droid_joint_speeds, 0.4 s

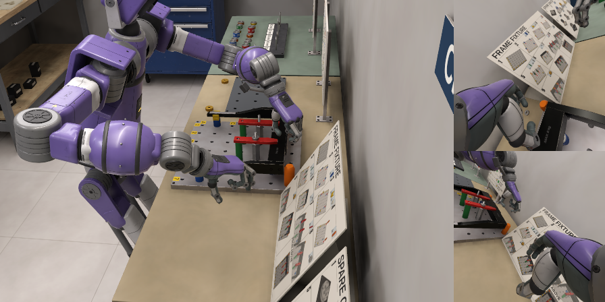R joints 83 102 -76 114 118 -38 -38, 392 -380 164, 14 10 -99, 80 57 17, 62, tips 15 8 124, 23 85 125, 6 85 126, -10 41 66. L joints 79 15 -62 95 47 -77 26, 507 -77 126, -1 0 -100, -75 67 1, 20, tips 17 -22 107, 17 -71 108, 6 -43 74, -10 -41 66. Torso joints 495. Base. Camera 557 -1335 924, -15 82 -55, 99 14 -6

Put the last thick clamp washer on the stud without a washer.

[0.00, 0.00, 0.00, 0.00, 0.00, 0.00, 0.00, 0.36, 0.000, 0.000, 0.000, 0.000, 0.000, 0.000, 0.000, 0.000, 0.000, 0.000, 0.000, 0.000, -0.06, -0.42, -0.07, -0.97, -0.46, 0.37, 0.25, 0.79, 0.000, 0.000, 0.000, 0.000, 0.000, 0.000, 0.000, 0.000, 0.000, 0.000, 0.000, 0.000, 0.000, 0.000, 0.000, 0.000]
